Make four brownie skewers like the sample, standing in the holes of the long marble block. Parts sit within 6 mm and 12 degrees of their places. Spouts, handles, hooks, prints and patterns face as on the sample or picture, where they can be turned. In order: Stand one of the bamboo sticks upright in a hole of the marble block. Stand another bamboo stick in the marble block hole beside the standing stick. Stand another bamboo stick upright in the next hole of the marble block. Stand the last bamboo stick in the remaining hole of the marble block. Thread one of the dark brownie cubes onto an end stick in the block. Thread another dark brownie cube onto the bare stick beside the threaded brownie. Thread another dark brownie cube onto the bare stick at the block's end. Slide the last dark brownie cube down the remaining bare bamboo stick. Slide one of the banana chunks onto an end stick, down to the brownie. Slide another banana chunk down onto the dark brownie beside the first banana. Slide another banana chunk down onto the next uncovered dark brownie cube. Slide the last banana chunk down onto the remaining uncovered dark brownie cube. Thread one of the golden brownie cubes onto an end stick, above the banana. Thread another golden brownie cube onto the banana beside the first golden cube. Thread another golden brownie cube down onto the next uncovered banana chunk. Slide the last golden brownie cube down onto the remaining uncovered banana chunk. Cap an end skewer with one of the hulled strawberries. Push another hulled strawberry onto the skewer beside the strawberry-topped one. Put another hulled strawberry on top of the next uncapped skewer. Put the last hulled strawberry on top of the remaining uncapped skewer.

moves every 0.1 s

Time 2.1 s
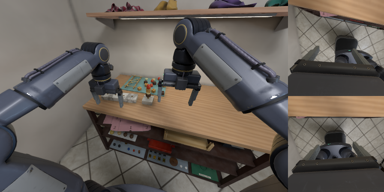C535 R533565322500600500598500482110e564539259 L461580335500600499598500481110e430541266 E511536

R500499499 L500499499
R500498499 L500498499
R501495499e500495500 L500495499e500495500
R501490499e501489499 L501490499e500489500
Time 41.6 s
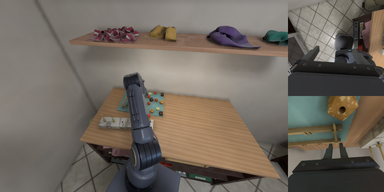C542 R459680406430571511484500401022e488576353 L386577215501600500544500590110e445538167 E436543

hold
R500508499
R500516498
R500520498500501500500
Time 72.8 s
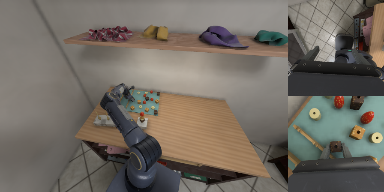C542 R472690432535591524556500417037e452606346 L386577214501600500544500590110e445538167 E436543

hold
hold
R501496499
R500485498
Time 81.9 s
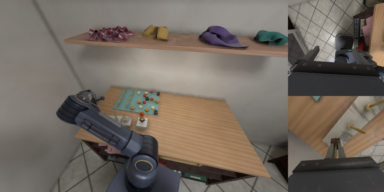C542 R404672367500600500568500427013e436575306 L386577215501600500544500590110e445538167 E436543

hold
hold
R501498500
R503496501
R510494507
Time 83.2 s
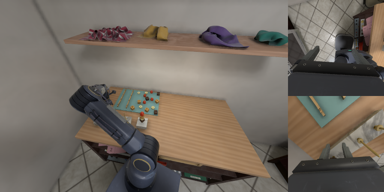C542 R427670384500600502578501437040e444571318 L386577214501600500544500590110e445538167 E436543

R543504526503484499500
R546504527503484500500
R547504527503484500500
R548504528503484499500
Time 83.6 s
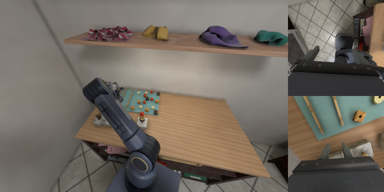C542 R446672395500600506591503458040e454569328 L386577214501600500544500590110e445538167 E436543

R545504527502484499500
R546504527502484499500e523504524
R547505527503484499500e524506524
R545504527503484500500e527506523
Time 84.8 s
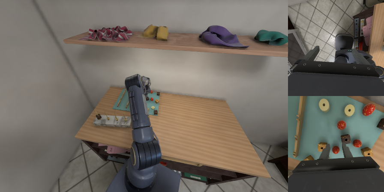C542 R502679430495599515597501526040e491582357 L386577214501600500544500590110e445538167 E436543

R525501514502491500500
R514500507
hold
hold
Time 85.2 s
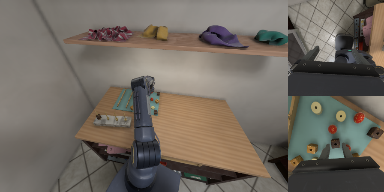C542 R511680435494599516593500536040e496586359 L386577214501600500544500590110e445538167 E436543

hold
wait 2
R500498498
R499498498
hold
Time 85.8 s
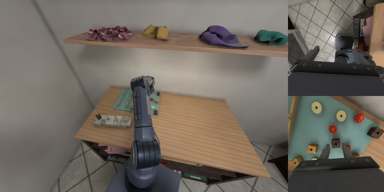C542 R510680435494599516593500536040e496585359 L386577214501600500544500590110e445538167 E436543

hold
hold
R501508499500499500500
R501517499500498500500
R500521498500498500500
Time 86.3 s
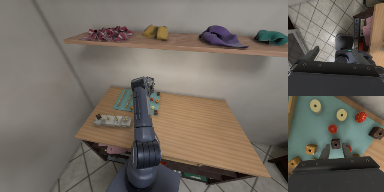C542 R511684435494599516593500537040e497588360 L386577215501600500544500590110e445538167 E436543

R500517499501498500500
R500510499
hold
hold
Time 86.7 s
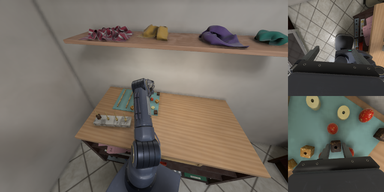C542 R511689435494598516592500538040e497590361 L386577214501600500544500590110e445538167 E436543

R500498499500500500486
hold
hold
hold
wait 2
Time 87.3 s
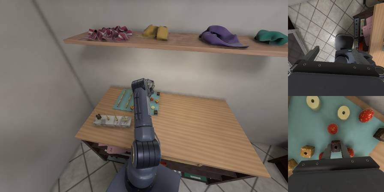C542 R510689435494599516592500539028e497590361 L386577214501600500544500590110e445538167 E436543

R501497498
R499485497
R495472495
R482466485500498500500e486469486
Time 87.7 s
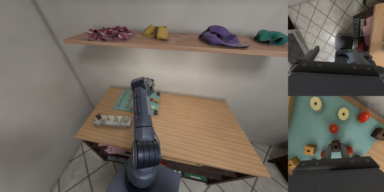C542 R510683434494598516592500538027e496586359 L386577214501600500544500590110e445538167 E436543

R469468474500496500500e480463480
R460474468500495500500e479462476
R458479465500495500500e481465474
R459482465500495500500e483469474
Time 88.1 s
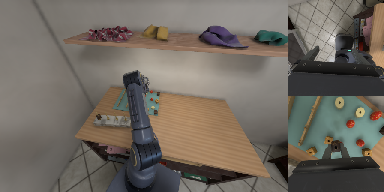C542 R495672423493598516590500544027e488570349 L386577214501600500544500590110e445538167 E436543

R457482465500495500500e484471473
R458482466499495500500e486475473
R457482464499495500500e487476472
R458482464500495500500e488478472
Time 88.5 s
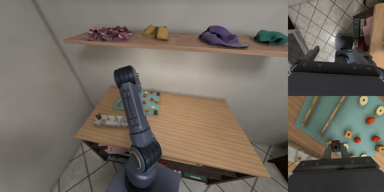C542 R476665408491598515586500551027e482558337 L386577215501600500544500590110e445538167 E436543

R458482466500495500500e489480473
R457482465500495500500e490483473
R457482465500495500500e491485473
R458482465499495500500e492487474
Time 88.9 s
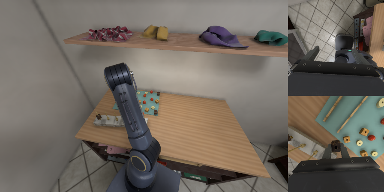C542 R458658393491598515582499557027e478550325 L386577215501600500544500590110e445538167 E436543

R458482466499495501500e492488476
R457482465500495501500e492490476
R459483466500495500500
R458482465500495500500
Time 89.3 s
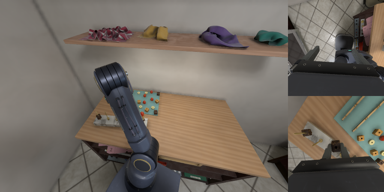C542 R439650379489598514578500563027e475546314 L386577215501600500544500590110e445538167 E436543

R459483467500495500500
R466486472500496500500
R476490479499497500500
R487494489
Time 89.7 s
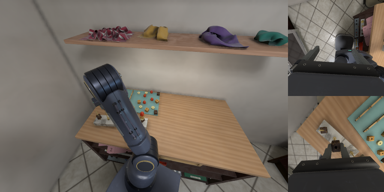C542 R425644367489598513574500568027e472544307 L386577215501600500544500590110e445538167 E436543

hold
hold
hold
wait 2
R502499500
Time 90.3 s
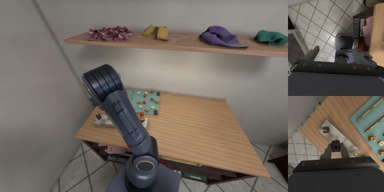C542 R423644366488599512574500568027e472544307 L386577215501600500544500590110e445538167 E436543

hold
hold
hold
R501511500
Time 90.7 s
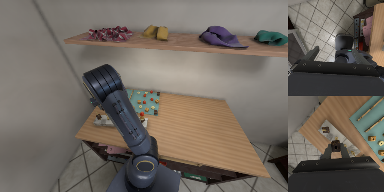C542 R424644366488599513574500568027e472544307 L386577215501600500544500590110e445538167 E436543

R501521500
R501520500
R500512500
R501509499
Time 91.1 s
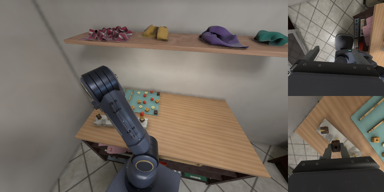C542 R424652366488599512574500568027e469547309 L386577215501600500544500590110e445538167 E436543

R501509499
R501513499
R501517500
R501520499
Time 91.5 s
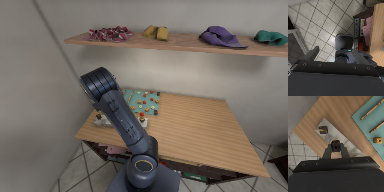C542 R423658366488598513573500568027e466548311 L386577215501600500544500590110e445538167 E436543

R501521499
R502521499
R502520499
R501521500
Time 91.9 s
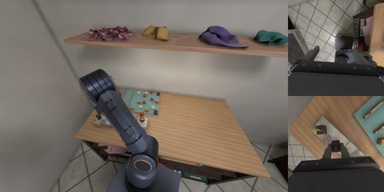C542 R424666366488598513573500568027e463552314 L386577215501600500544500590110e445538167 E436543

R501521499
R502521499
R501520499
R501518499
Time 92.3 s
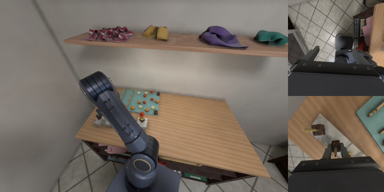C542 R423674366488598513574500568027e460556317 L386577215501600500544500590110e445538167 E436543

R501515499
R502509499
hold
hold
hold
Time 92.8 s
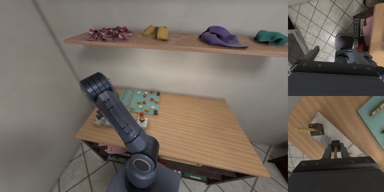C542 R424676366488598513573500568027e458557318 L386577215501600500544500590110e445538167 E436543

R501499500500500500500
hold
hold
hold
R501500500500500500516
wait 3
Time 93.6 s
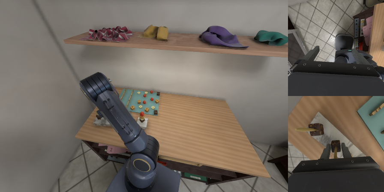C542 R424677366488599512573500568043e458557318 L386577215501600500544500590110e445538167 E436543

R500499499
hold
R502495498
R505487496
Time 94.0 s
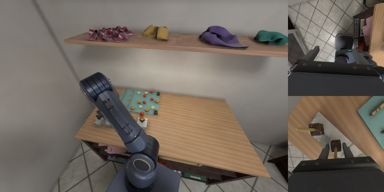C542 R424676366488599513573500568043e459557318 L386577214501600500544500590110e445538167 E436543

R507477493
R509471490
R511466489
R515459489
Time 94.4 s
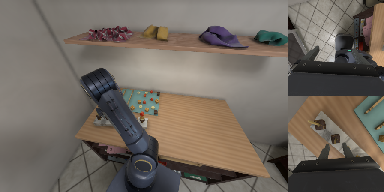C542 R427666363488598513573500568043e466549312 L386577214501600500544500590110e445538167 E436543

R520455492
R527457498
R532466506501502500500
R532482516502506500500
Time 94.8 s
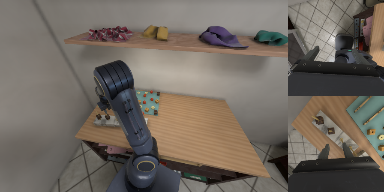C542 R438647362488598513574500567043e483540306 L386577215501600500544500590110e445538167 E436543

R531497524503509500500
R535504531504510501500
R541506535504510501500
R543506537504509501500
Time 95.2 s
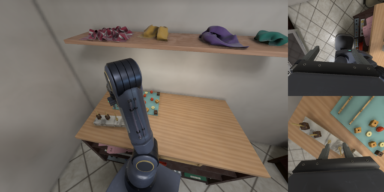C542 R453648374489597520583498556043e488540310 L386577215501600500544500590110e445538167 E436543

R541505537504509501500
R542505537504509501500e501506516
R541505536504508501500
R542505536504509501500
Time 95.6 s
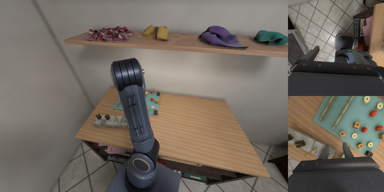C542 R470650390490596526589497545043e489543317 L386577215501600500544500590110e445538167 E436543

R541505535504509501500
R541505535504509501500
R542505536504509501500
R541505536503508501500
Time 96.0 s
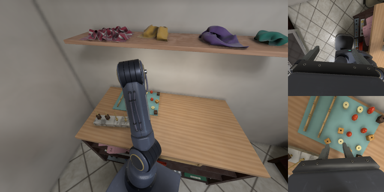C542 R488653406493594532595496532043e491548327 L386577215501600500544500590110e445538167 E436543

R541505536503508501500
R541505536504509501500
R541505535504509501500
R542505535504509501500
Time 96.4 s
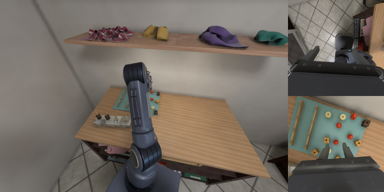C542 R505655422496593537598496520043e494556338 L386577215501600500544500590110e445538167 E436543

R542505536504509501500
R542505536504509501500e508528526
R539505533504510501500
R533505528505512501500
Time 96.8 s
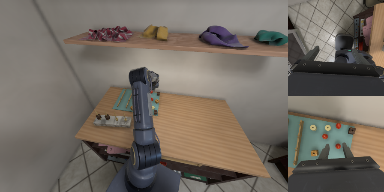C542 R522658437500591542600497506043e498567348 L386577215501600500544500590110e445538167 E436543

R530508525506512501500
R531517526505510501500
R532526527504508501500
R529534525503506501500
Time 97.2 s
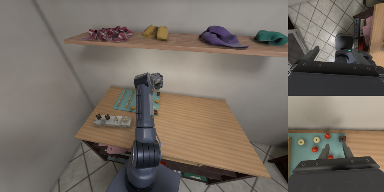C542 R536666449505588547600499490043e503581357 L386577215501600500544500590110e445538167 E436543

R524535520503505500500
R518531514502504500500
R510521508502503500500
R505510503
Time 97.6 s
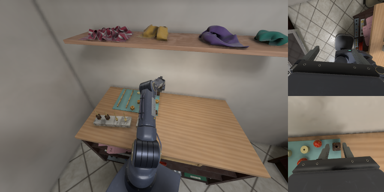C542 R544679456508587549599500484043e509596363 L386577214501600500544500590110e445538167 E436543

R501501500
hold
hold
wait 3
R500498498
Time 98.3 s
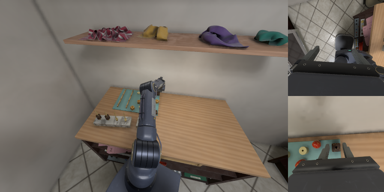C542 R544680457508586549599500484043e509596363 L386577214501600500544500590110e445538167 E436543

hold
R500498499
hold
R501500499
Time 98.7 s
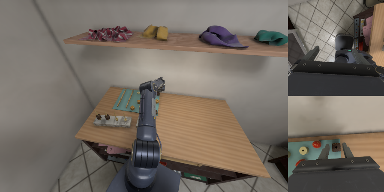C542 R544680457508586550599500484043e509596363 L386577214501600500544500590110e445538167 E436543

R500508498
R500518498
R500523499500501500500
R500523499
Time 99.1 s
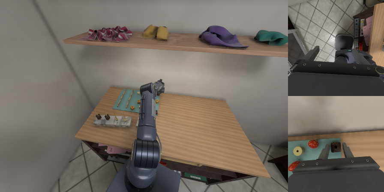C542 R544686457509587549599500483043e509601364 L386577215501600500544500590110e445538167 E436543

R500515499
hold
hold
R500498498500501501482
hold
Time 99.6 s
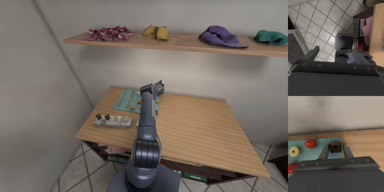C542 R544691456509587549599500483043e510603364 L386577214501600500544500590110e445538167 E436543

R500499499500500500500
hold
hold
hold
hold
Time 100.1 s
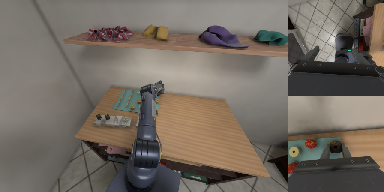C542 R543691456509587549598500483032e509603364 L386577214501600500544500590110e445538167 E436543

hold
R501498499
R500487498
R498474496
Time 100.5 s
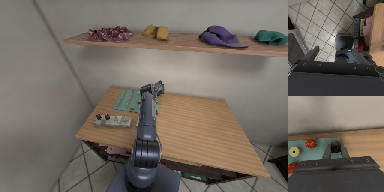C542 R543689456509587549598500483027e509602364 L386577214501600500544500590110e445538167 E436543

R490468488501498500500
R482472478500496500500
R483482479500491500500e495468490
R489492487500485500500
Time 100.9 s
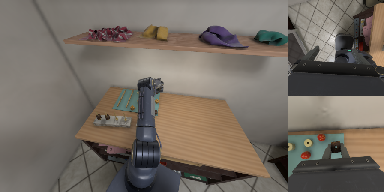C542 R538678450505586550599500490027e506587360 L386577214501600500544500590110e445538167 E436543

R491496489500482500500
R487494484500481500500
R482491479500481500500
R480490476500481500500
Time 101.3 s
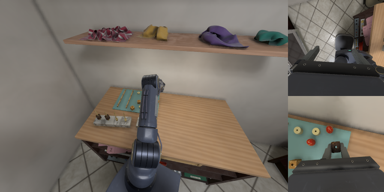C542 R532676443492586550599500517027e512579356 L386577214501600500544500590110e445538167 E436543

R479490475500481500500
R478491475499481501500
R479491475499482501500
R479491475500482500500
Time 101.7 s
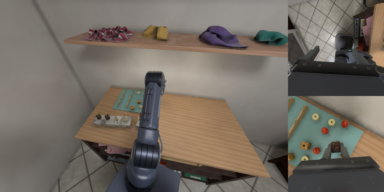C542 R522673433478587545590500544027e516571350 L386577215501600500544500590110e445538167 E436543

R479490474500481500500
R478491474500481500500
R479491474500481500500
R478491474500481500500
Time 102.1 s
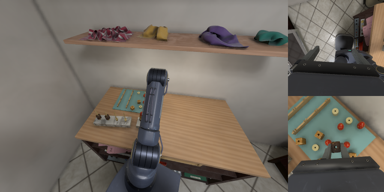C542 R513669423467587537575500567027e518565345 L386577215501600500544500590110e445538167 E436543

R478490475500481500500
R478490474500481500500
R478491474499481501500
R480491475499482501500
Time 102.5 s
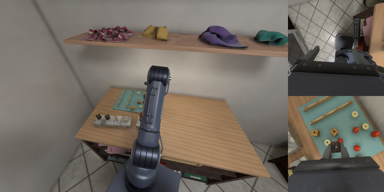C542 R504665412458587527553500585027e519560341 L386577215501600500544500590110e445538167 E436543

R479491474500481500500
R478490474500481500500
R479491475500481500500
R479490474500481500500
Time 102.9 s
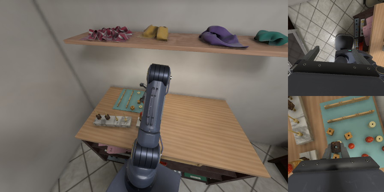C542 R494662402452587514527500596027e518556338 L386577215501600500544500590110e445538167 E436543

R479491474500482500500
R479491474500482500500
R479491474500481500500
R479490475500481501500
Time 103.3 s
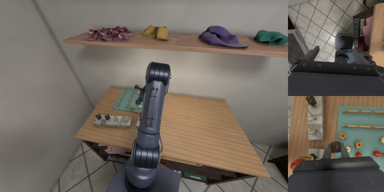C542 R485658391450587500500500600027e516553334 L386577215501600500544500590110e445538167 E436543

R479490475499481501500
R480491475499481500500
R479491474500481500500
R479491474500482500500
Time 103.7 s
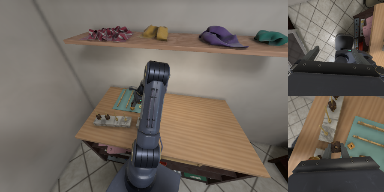C542 R476655380452587486472500596027e514551332 L386577215501600500544500590110e445538167 E436543

R479491474500482500500
R480491475500481500500
R480491475500481500500
R480491475500482500500
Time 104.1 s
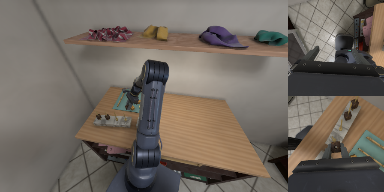C542 R467651370458587473446500584027e512549330 L386577215501600500544500590110e445538167 E436543

R483492479500485500500
R488494484500488501500
R494496490499493501500
hold
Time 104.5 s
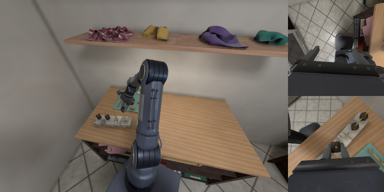C542 R462649363463587466433500574027e511548329 L386577215501600500544500590110e445538167 E436543

R500499499500500500500
hold
hold
R501503499
R501508500
